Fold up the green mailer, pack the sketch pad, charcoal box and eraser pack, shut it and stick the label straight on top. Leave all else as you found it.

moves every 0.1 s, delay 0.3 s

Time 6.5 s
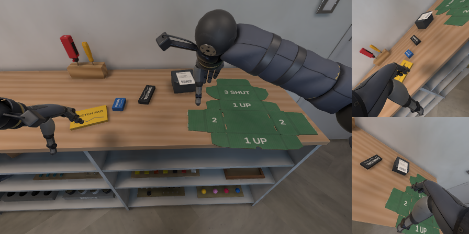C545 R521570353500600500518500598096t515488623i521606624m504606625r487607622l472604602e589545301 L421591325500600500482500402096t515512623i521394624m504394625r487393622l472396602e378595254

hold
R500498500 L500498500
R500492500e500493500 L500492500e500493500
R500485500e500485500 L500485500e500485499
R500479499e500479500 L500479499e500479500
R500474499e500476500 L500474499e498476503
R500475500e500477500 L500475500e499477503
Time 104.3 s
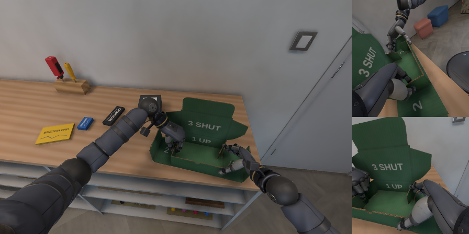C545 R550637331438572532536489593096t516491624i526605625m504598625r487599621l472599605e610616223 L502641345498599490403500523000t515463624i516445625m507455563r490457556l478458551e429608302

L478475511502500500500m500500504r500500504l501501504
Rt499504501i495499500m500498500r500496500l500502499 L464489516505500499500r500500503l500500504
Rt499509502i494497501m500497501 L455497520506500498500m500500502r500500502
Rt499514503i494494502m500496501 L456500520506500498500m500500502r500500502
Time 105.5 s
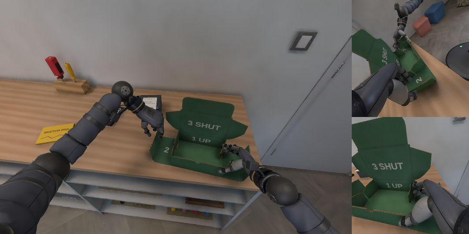C545 R550637331438572531535490593088t516497625i527607624m504593626r487595621l472603603e610616223 L480628354500600500403500525016t516476624i515431625m506457573r490460566l479461559e415601302

Rl500499501
Rl499498501
hold
Rl500501499
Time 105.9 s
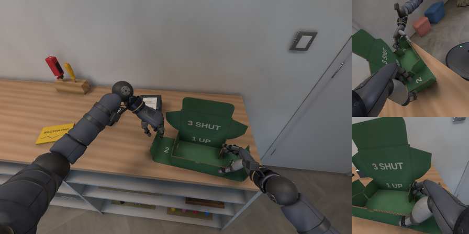C545 R550637331438572531535490593088t516498625i527607624m504593626r487595621l473600605e610616223 L481628354500600500403500525017t516476624i515431625m506456574r490460566l479461559e415601302

L501506502t500497501i500505500
Rl500504498 L500514502
Rl500495503 L500519501500499500500t500496500i500505500
Rl500499501 L500520501t499495500i500505500
Rl500502499 L500517501t499495500i500505500
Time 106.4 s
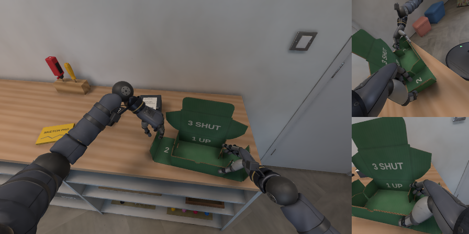C545 R550638331438572531535490593088t516498625i527607624m504593626r487595621l472600604e610616223 L481630354500600500403500525014t516474624i515433625m506456574r490460566l479461559e415602302

Rl501500500 L501511502i500505500
Ri494489503l500499500 L501505502t500495500i500505500
Rl500499500 L501503501t500495500i501505500
Rl499499501 Lt500495500i501506500
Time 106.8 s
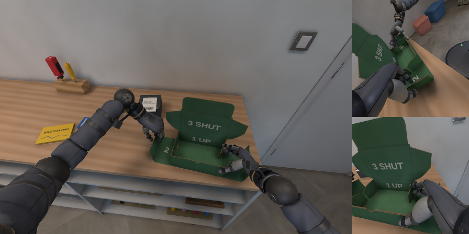C545 R550638331438572531535490593088t516498625i527607624m504593626r487595621l472601604e610616223 L480637354500600500403500525006t515469625i516439626m506456574r490460566l479461559e415604300

Rt500508501i494490503l499498501 L500502502t500495500i501506500
Rt499505501i494492503l500499501 L500502502t500495500i500505500
Rt499503501i494493503m500501500l500501500
Rt499502500i494493502l500501500 L504498500500500502500t500492497i501508497m500500499
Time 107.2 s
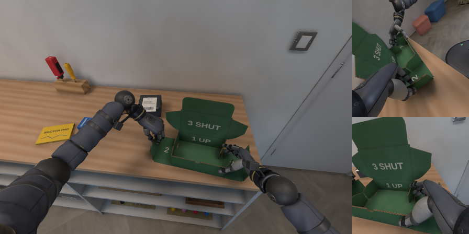C545 R550637331438572531535490593088t516497625i527607624m504593626r487595621l472597606e610616223 L480638354500600500403500525000t515463625i516445626m506456574r490460566l479461559e415604300

Rt500507501i494492503l500499500 L511490499501500505500t502485494i503515494m500500497r500500497l500500497
Rt500511501i494490503m500499500l500499500 L517483498502500507500t502480491i504521490l501500497
Rt500509502i494490503l500499500 L519481497502500508500m500500497r500500497
Rt500511502i494490503 L520484496502500509500m500500497r500500497l501499498
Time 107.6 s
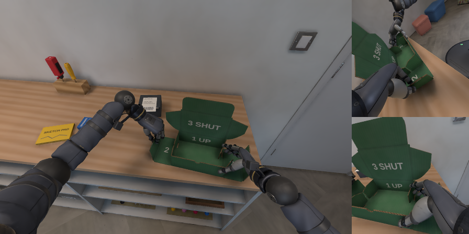C545 R550637331438572531535490593090t516496625i527607624m504594626r487595621l472597606e610616223 L481637353498600500403498524000t515461625i516448626m506456574r490460566l479461559e416604301

Rl499503499 L522486496502500509500i503520491m500500497l500500498
L523488496502500508500m500500497r500500497l500500498
L525490496502500508500m500500497r500499497l500500498
L526493495501500508500
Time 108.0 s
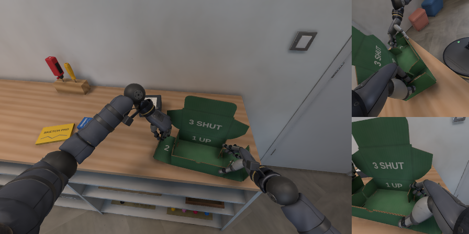C545 R550637331438572532535490593089t515496625i527606624m504593626r487595621l473591608e610616223 L488630352486599504404485524000t515460624i517448625m506456569r490460561l479460556e422601306

L527496495501500508500m500500497r500499498l500499498
L522498496501500506500
L512500498t503480492m500499497r500499498l500499498
L505502500
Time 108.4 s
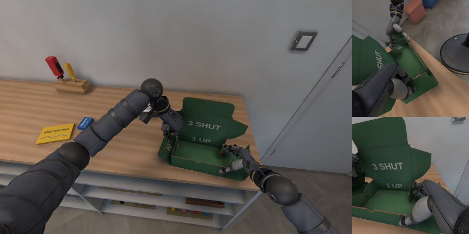C545 R550637331438572532535490593086t515498625i527605624m504593626r487595621l472595607e610616223 L498625349473596507407473523000t515461624i518448626m506456566r490459558l479460553e432598312

hold
Lt503479492r500499499l500499499
hold
L499503502499501498500t501489496i501510496
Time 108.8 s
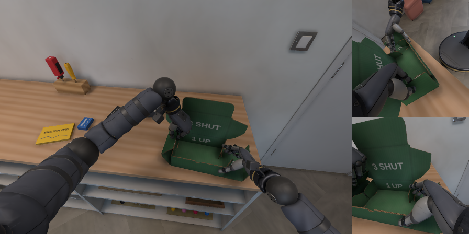C545 R550637331438572532535490593086t515498625i527605624m504593626r487595621l472595607e610616223 L502624349469595508408468523000t515462624i518448625m506455563r490458556l478459551e435597313

L494503503499501496500t500500499i500501500r500501501l500501501
L488502504498500494500t500502500i500499500
L484498506497500493500t500502500i500498500
L479491507497500492500t500503500i500497499
L475482508497499489500t500507500i499490500m500501503r500500502l501500501
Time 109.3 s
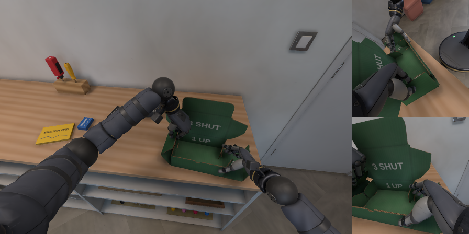C545 R550637331438572532535490593086t516498625i527605624m504593626r487595621l472595607e610616223 L500624349472596508407470523000t515464624i517447626m506455563r490458556l478459551e431598312

L472484509497497484500t500515500i498482500m500501505r500500504
L473495508496495477500t500514500i498482500m500501504r500501503l501501505
L475504507495494473500t500509500m500500507r500501506l500501504
L475508507495493471500m500500506
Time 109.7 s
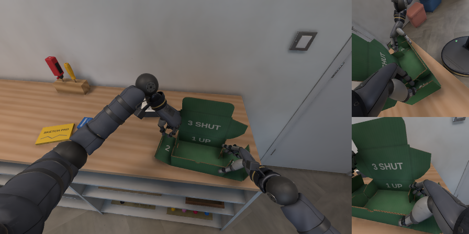C545 R550637331438572532535490593086t516498625i527605624m504593626r487595621l472595607e610616223 L491619351486599504404485523005t515469624i517441625m506456564r490459558l478459552e421598308

L476510506495492471500m500500505r500500504l500500502e485523466
L476514505496492472500m500500503
L480522504497491472500r500500502l500500502
L484532503498490472500
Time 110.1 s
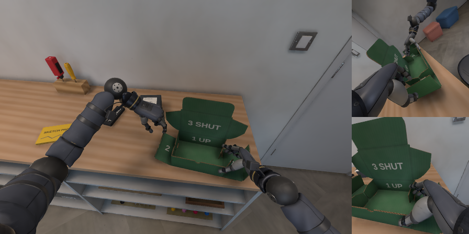C545 R550637331438572532535490593086t515498625i527605624m504593626r487595621l472595607e610616223 L482620353525597498404525514024t515481624i515426625m506456572r490460564l478460556e411607294

L490539501499489474500
L495540500500489477500l501501501
L504534499500492484500
L517523497500497493500
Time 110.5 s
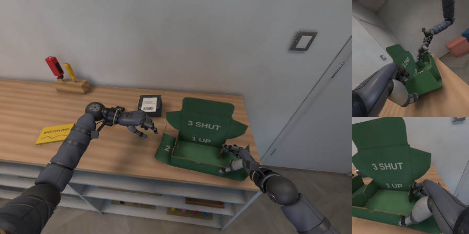C545 R550638331438572532535490593086t515498625i527605624m504593626r487595621l472595607e610616223 L475629354563578501422563500025t515481624i515426625m506457574r490460566l478460558e413618280

L524513496
L524508495
L521501496
L518493497
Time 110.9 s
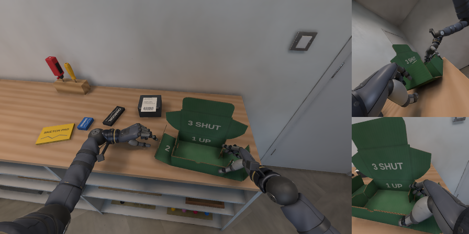C545 R550638331438572532535490593086t515498625i527605624m504593626r487595621l472595607e610616223 L479641353577564508437577494025t515481624i515426625m506457574r490460566l479461559e421624274

L516487498
L516483497500500501500
L518483497500500503500
L521485497499500504500
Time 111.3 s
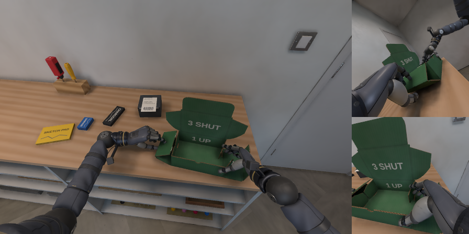C545 R550638331438572532535490593086t515498625i527605624m504593626r487595621l472595607e610616223 L487639351576564508436577494024t515481624i515426625m506457574r490460566l479461559e423625273

L523489497499500504500t501499500
L524492496499500505500
L524496496499502508500
L523499498499506512500t502497500
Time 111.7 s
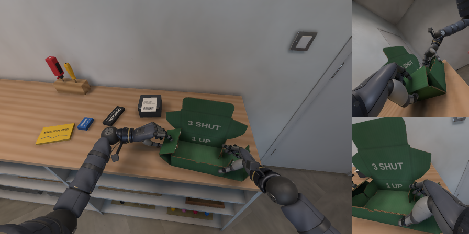C545 R550638331438572532535490593086t515498625i527605624m504593626r487595621l472595607e610616223 L495633349573568507433574493026t514482624i515426625m506457574r490460566l479461559e424625273

L518503500500509515500
L513505501500510516500i500502500
L510507501500510517500t501491499i500507499m500500498r500500498l500499499
L509508501501510517500m500500497r500500497l500499498
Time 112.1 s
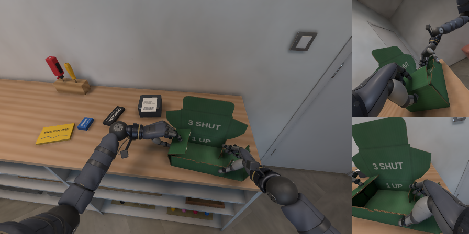C545 R550638331438572532536490593086t515498625i527605624m504593626r487595621l472595607e610616223 L503631347563578503422563497028t514484624i515426625m506457574r490460566l479461559e424623279

L508509501501510517500m500500497
L507510501501509517500m500500497r500500497l500500498
R501510501496500500500 L507511501501507518500l500500498
L507511500502506518500m500500497r500499498l500500498
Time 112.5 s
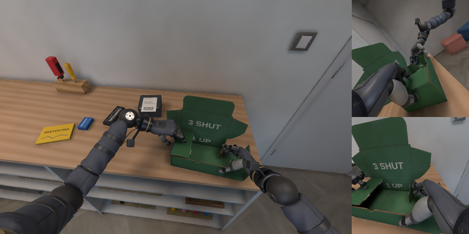C545 R550638331438572532536490593086t515498625i527605624m504593626r487595621l472595607e610616223 L506633347542591497410542510023t515482624i515430625m506457572r490460564l479460558e425617291

L506510500502505514500i501500500m500500497r499499498l500499498
L504508501501502507500t500495500i500498501r499499498l500499498
Lt500496500i500496501
Lt500497500i500496501m500500501l501500500
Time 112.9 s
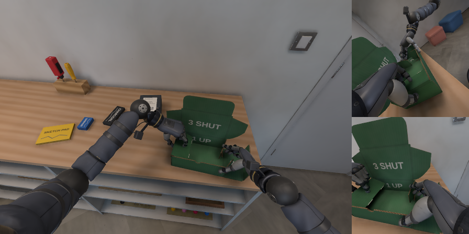C545 R550638331438572532535490593086t515498626i527605624m504593626r487595621l472595607e610616223 L506636347517598497404517520022t515482624i515432624m506457568r491459562l479460555e428612298

Lt500497500i500497500m500500502r500500501l501501501
Lt500497500m500500503r500500502l501501502
L501504502499501500500t501492499i500504499
L500504503499502499500t501483497i501512498m500499500
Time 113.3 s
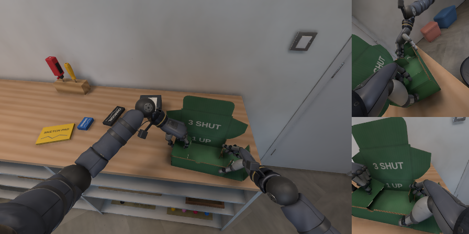C545 R550638331438572532535490593086t515498626i527605624m504593626r487595621l472595607e610616223 L507637347514599498403514520025t515483624i516429625m506457567r490459560l479459554e429611299

L500504503499502498500t501482497i501513498m500499498r500500498l500500499
L500504503t501481496i502513497m500500497l500499498
L501504503499502498500t500480496i501510497r500499497
L501504503499502497500t500480495i501509497m500500498l500499498
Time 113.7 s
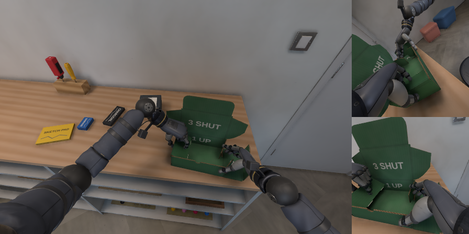C545 R550638331438572532535490593086t515498626i527605624m504593626r487595621l472595607e610616223 L506637347514599497403515522022t516481624i516432624m506456569r490459562l479460556e429611299

L501504503499501497500t500479495i501510497r500499498
L500504503499500496500t500479495i501510497m500499498
L500504503499500496500i501511497l500500499
L500504502499501496500t500480494r500499499
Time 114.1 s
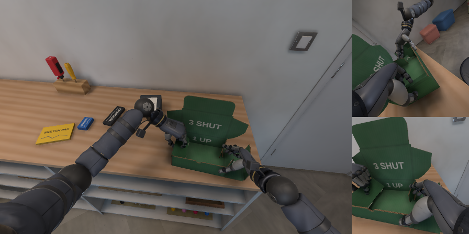C545 R550638331438572532535490593085t515499626i527605624m504593626r487595621l472595607e610616223 L506638347517598496404517523013t516475623i516439623m506456566r490458559l478459553e428611298

Rt500504500m500499500r500499500l500499500 L498503502499501496500t501483495i503515495m500500499r500499498
Ri496498500 L497504501498500496500t501482494i503517494l500499499
Rl500501500 L496504501498500496500i503519493m500500499
Rl500501500 L496505501499500496500t501483494i503521492
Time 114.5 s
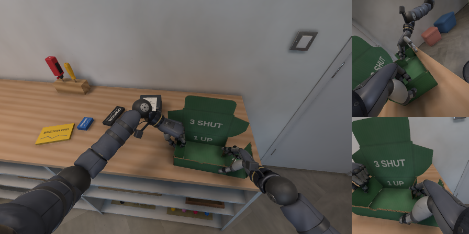C545 R550639330438573530535491593077t515504626i525598627m504593625r487595621l472595607e610616223 L505638348522597495406523524004t516467622i516440623m506455564r490458558l478459552e428612297

Rt500502500i497501500 L496506501499500497500
Rt500500499i497503499m501500500l500502499 L496507502499500498500t501484495i503522491m500499499
Rt500498499i497504499r500499500l501500500 L496510501
R500503502t500497499l500499500 L497514501
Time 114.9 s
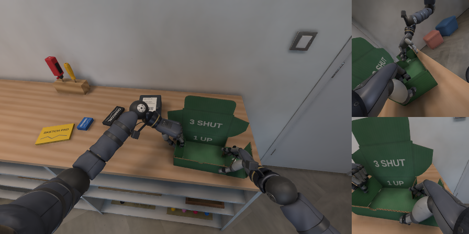C545 R550639331438573530535492593075t515504626i524595627m503593625r487594621l472595607e610616223 L504638348528596494407529523002t516465622i517439624m506455563r490457556l478458551e427613296

Rt500496500m501504501r500505500l500504498 L497518501500500502500t502486495i504521491
Rt500493499i498503498m501505500 L498522501500500503500t502484494
Ri497501498m501506500 L498523501499500504500
Ri497503497m501506500l500501500
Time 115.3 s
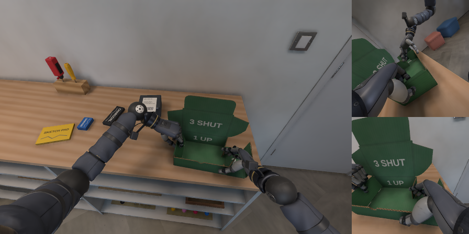C545 R550639331438573530535492593079t515502625i524597627m503594625r487593621l473594607e610616224 L504639349530595494408531523001t516463622i516439624m507455562r490457556l478458551e427613296

R501502503500500500500i496502497m501506500 L501502503500500500500
Ri496502497m502506500
Ri495501498
Ri495500499
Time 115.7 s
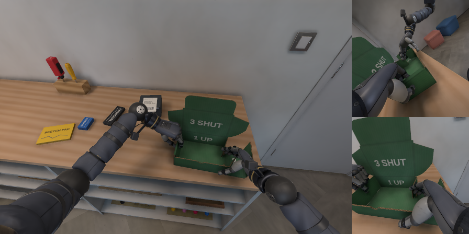C545 R550639331438573530535492593087t515496624i524598625m503596625r487598621l472599605e610617224 L504640349528596495407529523000t516459620i516439624m506454563r490457556l478458551e427613297

Ri494501500
hold
Ri494500501m504501501
R501502502i494498501 L499507500499500500500
